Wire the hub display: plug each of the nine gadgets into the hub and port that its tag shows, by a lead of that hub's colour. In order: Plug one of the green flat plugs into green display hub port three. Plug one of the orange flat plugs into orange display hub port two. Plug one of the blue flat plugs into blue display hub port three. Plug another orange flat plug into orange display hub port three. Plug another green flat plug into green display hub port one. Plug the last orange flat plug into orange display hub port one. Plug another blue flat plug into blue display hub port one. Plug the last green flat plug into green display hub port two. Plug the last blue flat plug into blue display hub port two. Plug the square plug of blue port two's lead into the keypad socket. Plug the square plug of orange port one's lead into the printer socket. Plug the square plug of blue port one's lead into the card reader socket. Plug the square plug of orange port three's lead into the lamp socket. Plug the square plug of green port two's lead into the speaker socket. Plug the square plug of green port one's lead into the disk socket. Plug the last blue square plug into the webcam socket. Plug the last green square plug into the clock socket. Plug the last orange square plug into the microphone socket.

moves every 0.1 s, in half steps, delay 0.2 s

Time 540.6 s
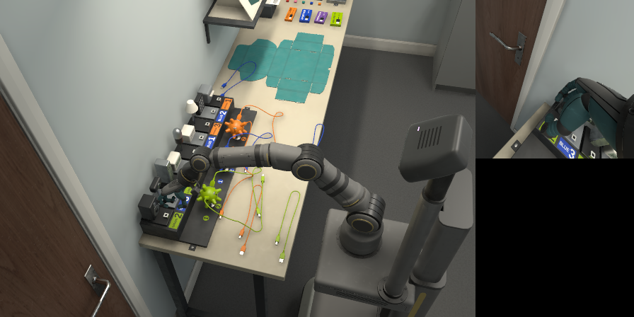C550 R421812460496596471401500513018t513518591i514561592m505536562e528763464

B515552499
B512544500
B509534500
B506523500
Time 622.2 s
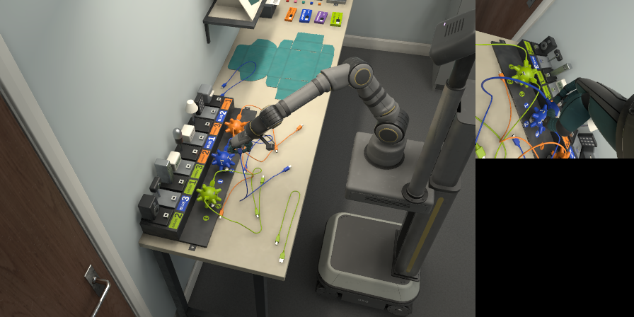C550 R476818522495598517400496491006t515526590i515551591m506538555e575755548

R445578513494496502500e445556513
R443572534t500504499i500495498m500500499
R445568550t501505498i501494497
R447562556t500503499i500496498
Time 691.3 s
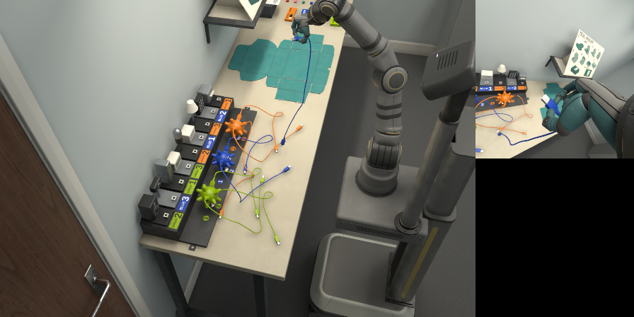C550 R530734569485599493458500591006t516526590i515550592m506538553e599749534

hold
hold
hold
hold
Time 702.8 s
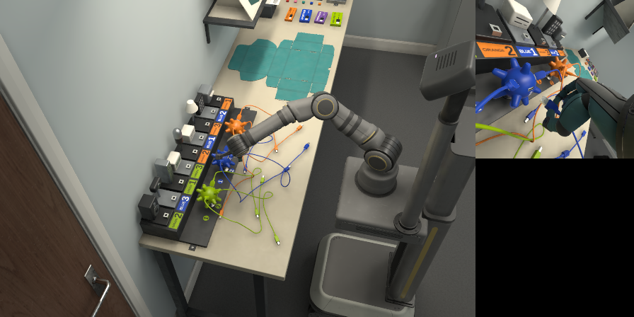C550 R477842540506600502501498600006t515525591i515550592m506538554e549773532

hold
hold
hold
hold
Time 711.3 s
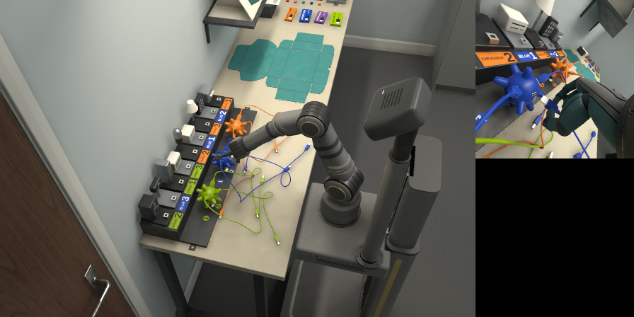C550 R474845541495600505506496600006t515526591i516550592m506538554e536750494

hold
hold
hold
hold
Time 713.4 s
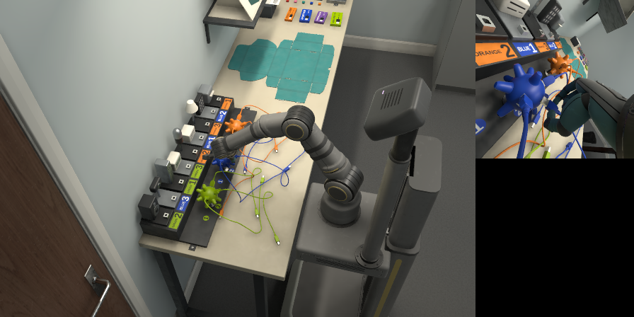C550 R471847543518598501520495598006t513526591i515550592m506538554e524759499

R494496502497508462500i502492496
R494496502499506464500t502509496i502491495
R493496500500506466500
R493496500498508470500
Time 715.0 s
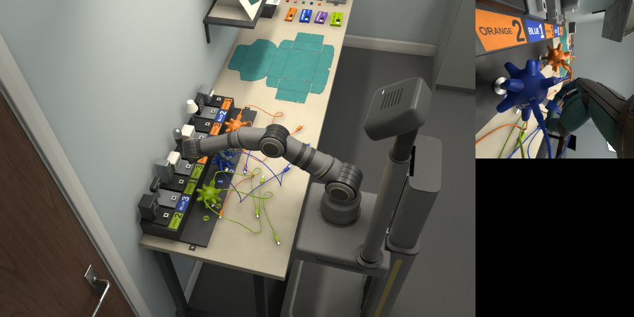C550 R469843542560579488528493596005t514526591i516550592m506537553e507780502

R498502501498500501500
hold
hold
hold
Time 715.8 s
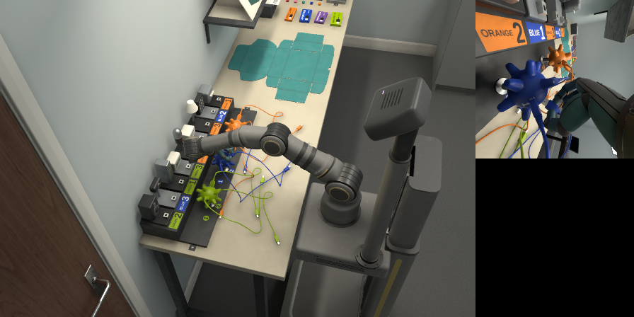C550 R469843542559580488527495596005t514526591i516550592m506537553e508779502

hold
hold
hold
hold
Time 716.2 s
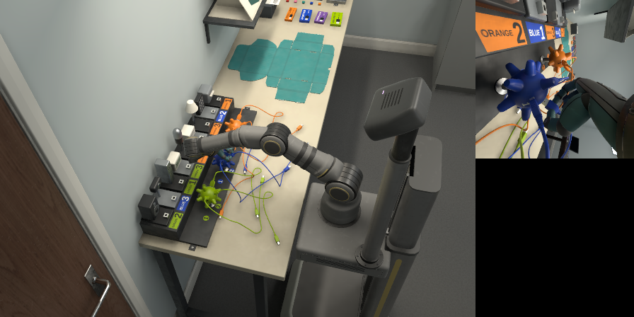C550 R469843542559580488527495596005t514526591i516550592m506537553e508779502

hold
hold
hold
R498500501504500519500
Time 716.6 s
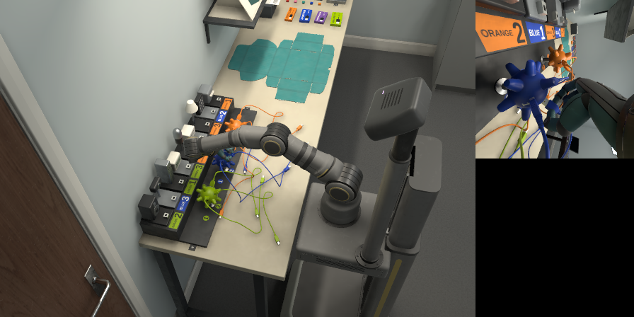C550 R469843542559580488527495596005t514526591i516550592m506537553e508779502

R498502501508502539500
R500502500511502556500e560418501
R500502500513502562500
R500502500513502565500
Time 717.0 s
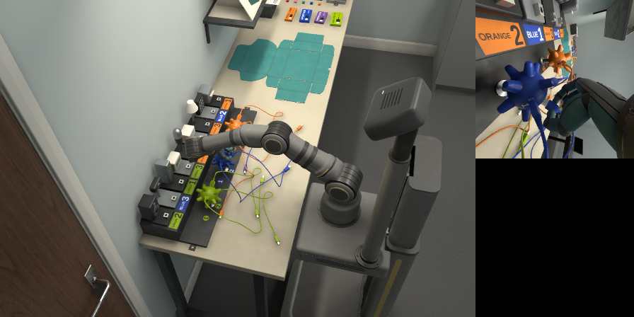C550 R469844542553584489528495596005t514526590i516550592m506537553e510775502

R500502500511504563500
R500502500507502547500
hold
hold
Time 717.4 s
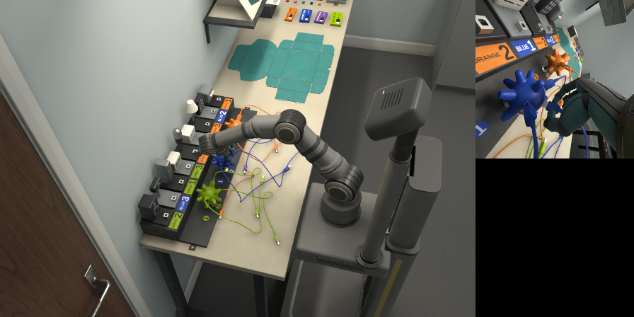C550 R468844542522597495530498595005t514526590i516550592m506537553e520763501

R497502500501500504500
hold
hold
hold
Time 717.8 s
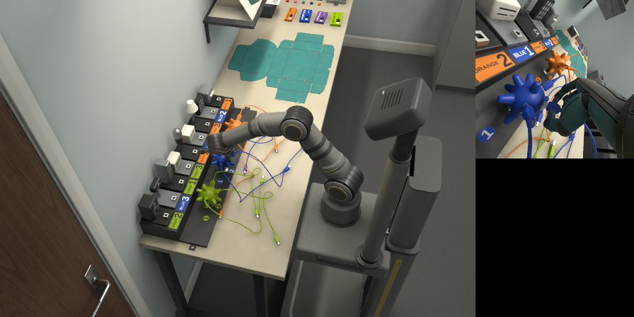C550 R468844542511599497531500595005t514526590i516550592m506537553e524759500

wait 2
R497504500500504500500
R497506500501508502500t503516493i502484490
R494508499503512500500t504524486i504478483
R492508499503516500500t505526483i505476480
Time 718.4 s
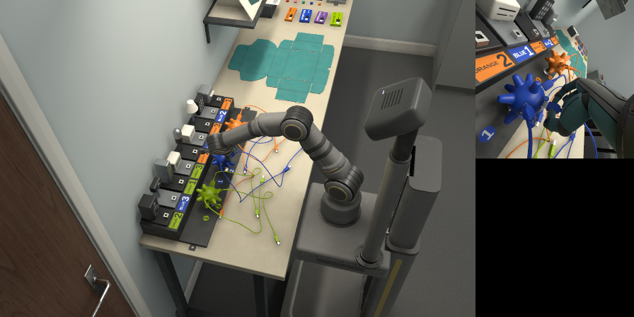C550 R468845542510599497531500595005t514526590i516550592m506537553e523759500

R490510500502518499500i506476479
R488512501502518499500
R486512501500516500500
R484512502
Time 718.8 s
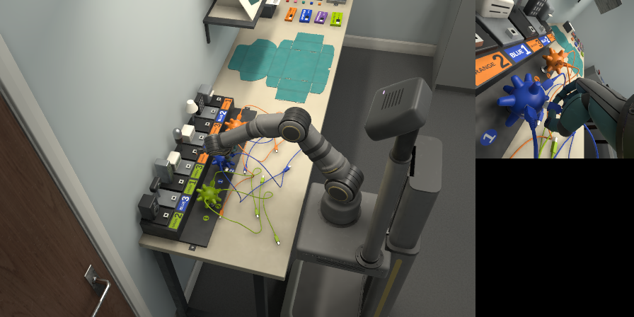C550 R468845542510599498538498592005t512527590i515550592m506537553e522761500

R484512502500506500500
hold
R487510502
hold
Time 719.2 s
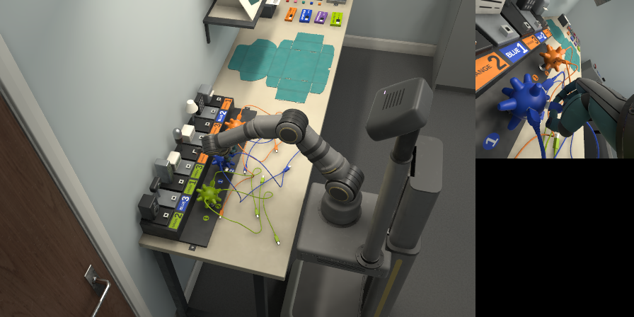C550 R467846542510599497545498589004t511528589i515551593m506537553e519763500

hold
hold
R494504502498494501500t507523486i506476481m500500499
R498502501498488501500t507519489i505479485
R502498499500486500500t506515492i504482488m500501499
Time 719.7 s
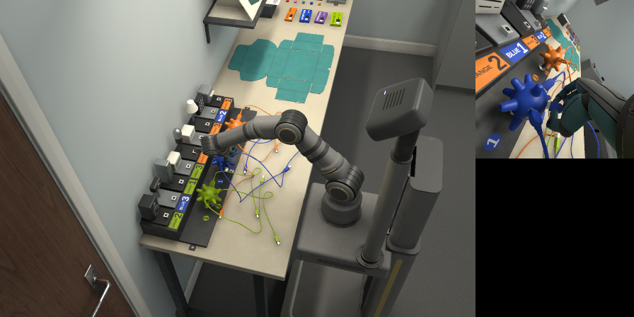C550 R467846542511599497545498589003t510528589i515551593m506537553e519764501

R504498499500486500500t505511495i503486492
R504496499t504509496i502488493
Rt503507497i502492495
R502498499t500503499i500497499
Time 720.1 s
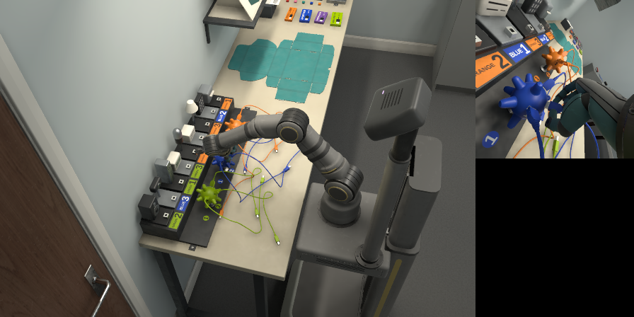C550 R468846542511599498539498592005t512527590i515550593m506538552e521762500

R503498500t499500499i500501500
R503498500t499499500i500501500
R503498500t500498500i500502500
Ri500502500
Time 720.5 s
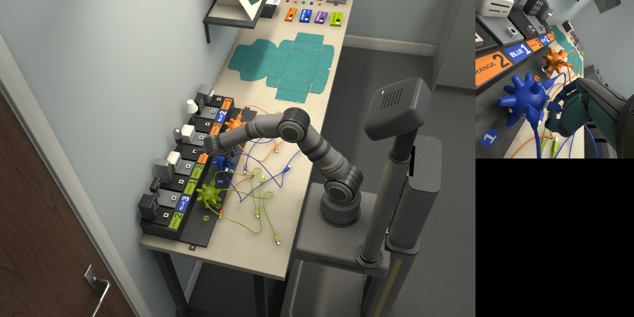C550 R468845542510599498538498592006t512526590i515552593m506538552e522761500

Rt499496500i499505500m500499502
Rt501496500i500504499m500499505
Rt502499501i500502499
Ri500500499m500500505
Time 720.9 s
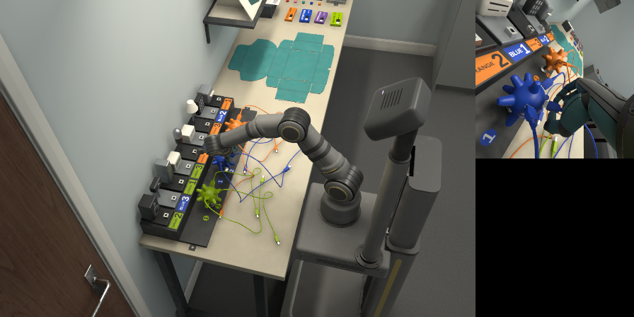C550 R468845542510599498538498592011t511523590i514555593m506538553e522760499

Rm500500505
R502498499500498500500
R506494498500494503500t501500500m500499503
R512488496500488503500
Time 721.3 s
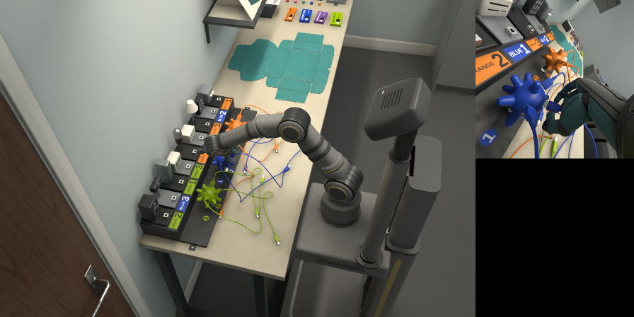C550 R468845542510599498538498592012t514523591i514556592m506537560e522760499

R516486495499484506500
R518484494499484506500
R512488496501488504500
R508492497
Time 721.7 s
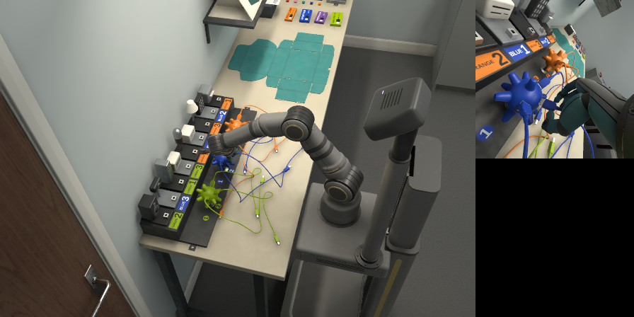C550 R470844541509600498532499595011t514523591i514556592m506536562e524758498

hold
Rt500502500i500497500
Rt500505500i500495500
Ri501495500
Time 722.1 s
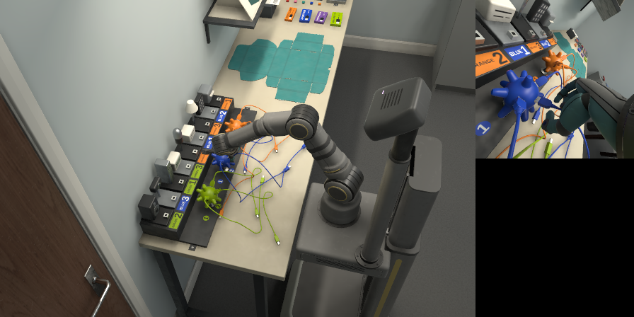C550 R471842540507600499529499596011t514523591i514556592m506536562e528755497

Ri501495500
Ri501495500
Rt500501500i500495500
Rt500502500i500499500
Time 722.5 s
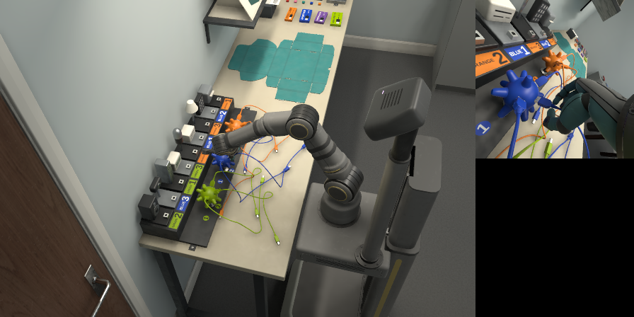C550 R471842540507600499529499596003t514528591i515550592m506536562e528755497

Rt500503500
Rt500504499
Rt500504499
Rt500502498i500496498
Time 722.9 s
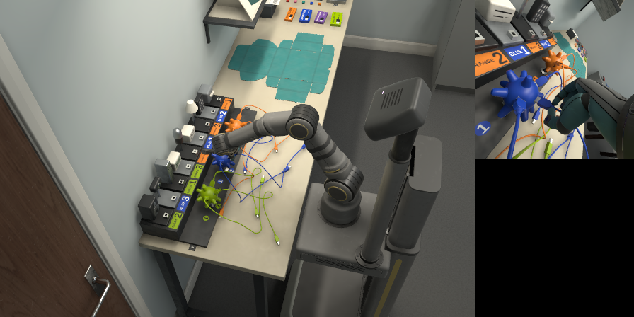C550 R471842540507600499529499596000t514530591i515548592m506536562e528755497

Rt501506496i501491495m500500498
Rt502511493i503487492m500500497
Rt502513492i503486491
Rt502514492i503486491m500500497
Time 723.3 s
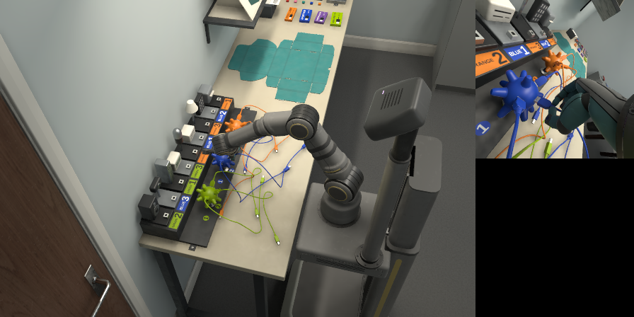C550 R471842541507600499529499596000t514531590i515547592m506536561e528755497

R494502502
R492504503498500497500m500500497
hold
R490506503496500495500
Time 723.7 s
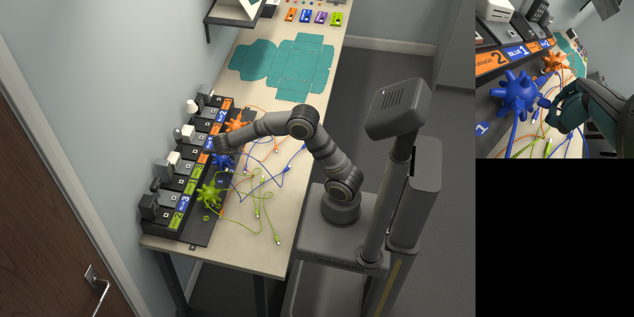C550 R471842541507600499529499596000t515532590i516546591m506536557e528755497

Rm500500498
R488508501
R487510502496498498500
Rm500501498
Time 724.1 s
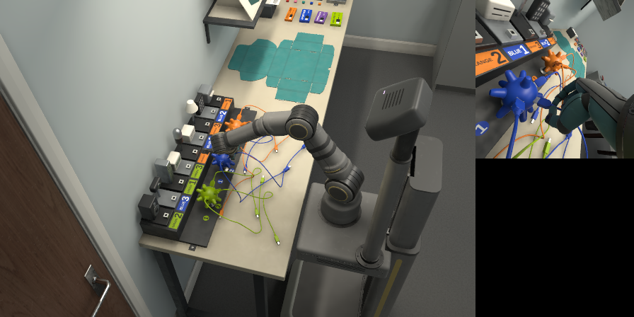C550 R471842541509600498529499596000t515532589i516547591m506536555e527756498

R485512503
R485514503
R484516502
R482516503
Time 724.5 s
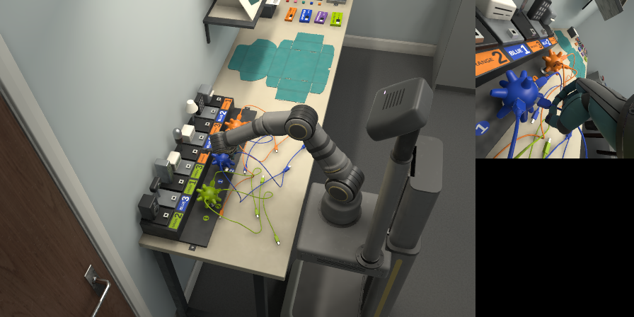C550 R471842541510599497529500596000t514532589i516547591m506537553e526757498

R481518501
R480518502
hold
R484514502
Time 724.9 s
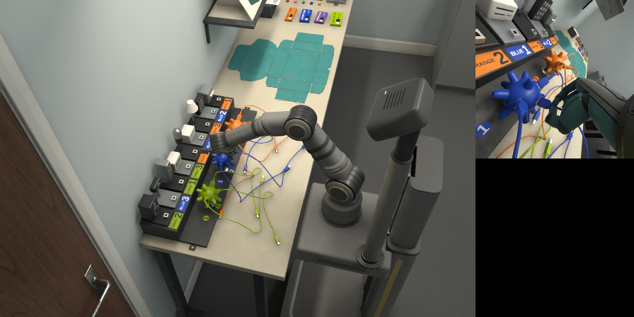C550 R470843541510599497529500596000t514532589i516547591m506537553e525757499

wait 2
R491506501
R500500500t502510495i502489495
R503498500t501504498i501496498
Rt500499500i500501500
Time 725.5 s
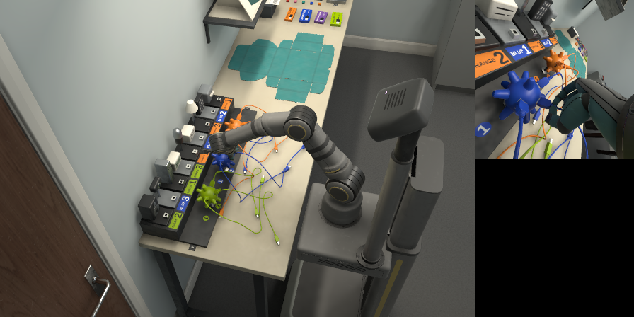C550 R470843541510599497529500596000t514532589i516547591m506537553e525758499

Rt500498500
R500500500t500497500i500502500
Rt500497500i500503500
Rt499494501i499506500m500500501
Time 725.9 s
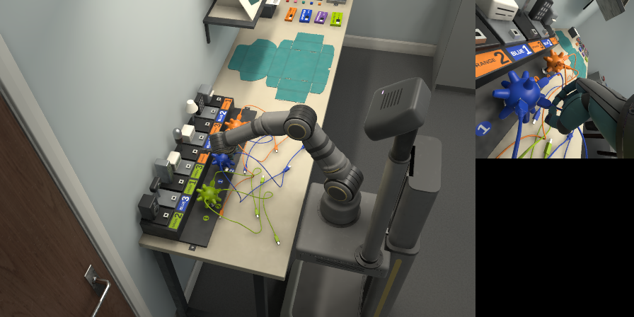C550 R470843541510599497528501596000t515531590i516548591m506537553e526757498

Rt499490500i498511500m500499505
Rt499491500m500498506
Rt500494500m500499506
Rm499500505
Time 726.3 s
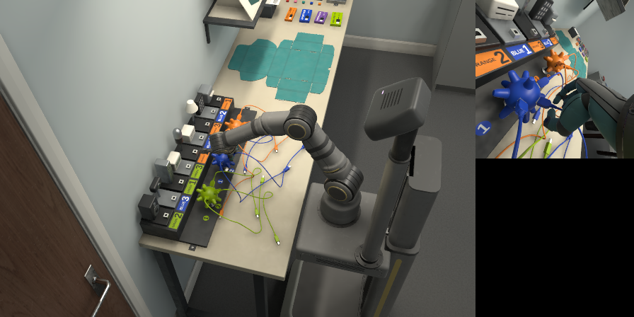C550 R470843541510599496528501596008t514525590i515554591m506537554e526757498

hold
R498496501m500501502
R494480502
R488458504
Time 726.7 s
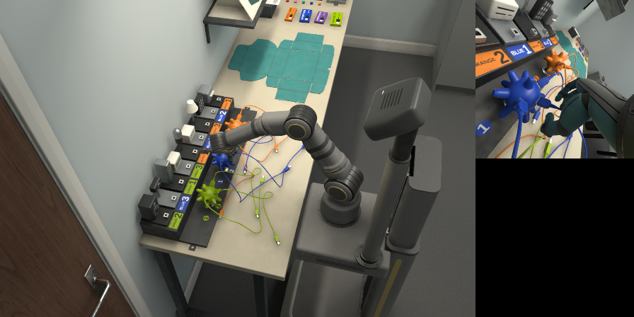C550 R470843541510599496528501596016t514519590i514560591m505536561e526757498

R485422506
R483390507
R486368505e526480491
R492362503e526482491
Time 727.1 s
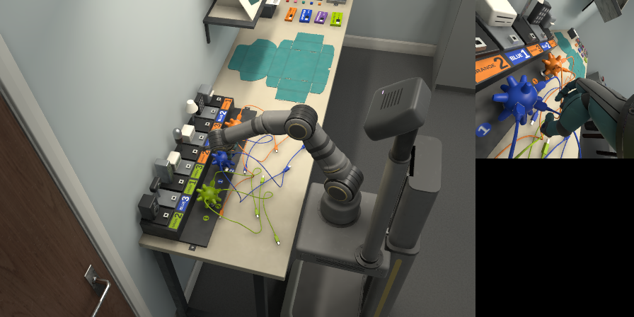C550 R469838541510599496528501596017t514519590i514560591m505537562e527756497

R498378501
R501404502
R500440500
hold
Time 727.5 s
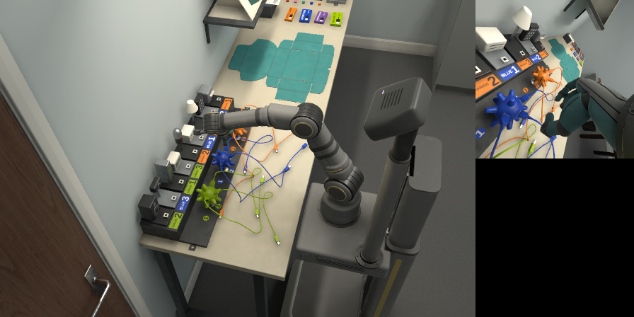C550 R467817542510599496528501596017t514519590i514560591m506537562e531753496

hold
hold
hold
hold
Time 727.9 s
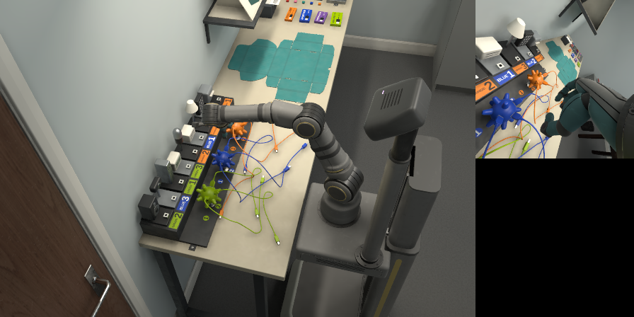C550 R467810542510599496528501596017t514519590i514560591m506537562e532752495

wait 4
Rt500499501i500501502
Rt501495507i499507508
Rt500485513i498518513
Rt500476512i499523510
Rt500476506i500518505
Rt499485501i501511500
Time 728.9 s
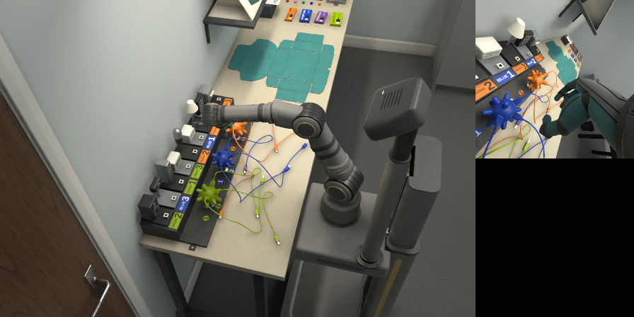C550 R467810542510599496528501596027t515513598i513569600m506537562e532752495

hold
Rt499498499
hold
hold
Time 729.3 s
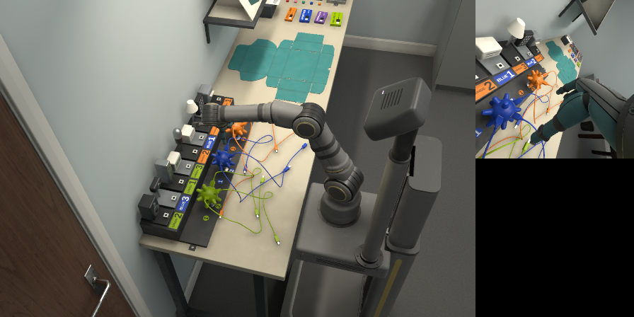C550 R467810542510599496528501596060t514490604i513589604m506537562e532752495

B500498500
B499491500
R500500503 B497481500
B496470500
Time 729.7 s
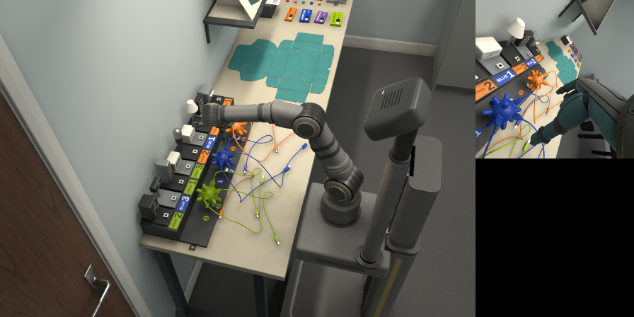C550 R467810542510599496528500596061t513490603i513589604m506537562e532752495

B495460500
B494451501
B492443501
B492438501
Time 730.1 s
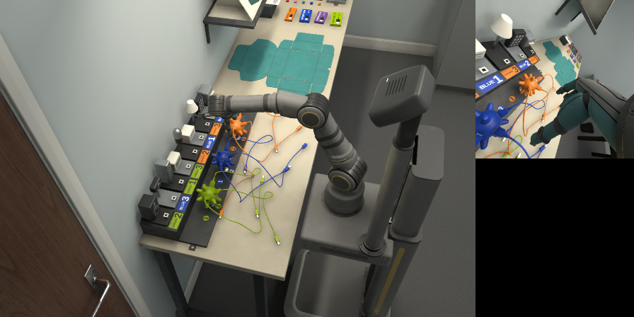C550 R473810555510599496528500596061t513490603i513589604m506537562e537752506

B491434500
B491432500
B491431501
B492433501
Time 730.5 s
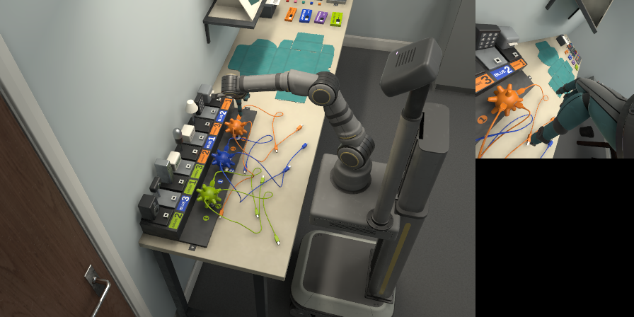C550 R484810579510599496528501596061t513490603i513589604m506537562e547752529

B492436501
B492441500
B493447500
B494456500
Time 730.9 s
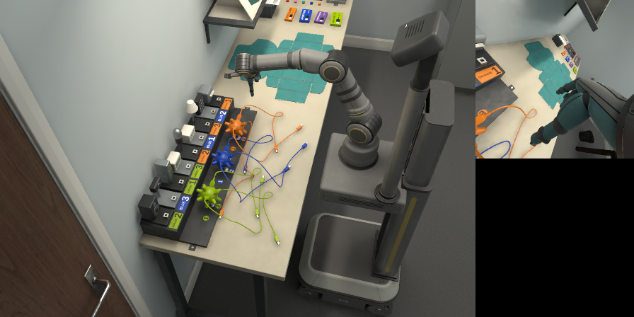C550 R495810605510599496528501596061t513490603i513589604m506537562e559752555

B495465501
R498500497 B497475501
B498486500
hold
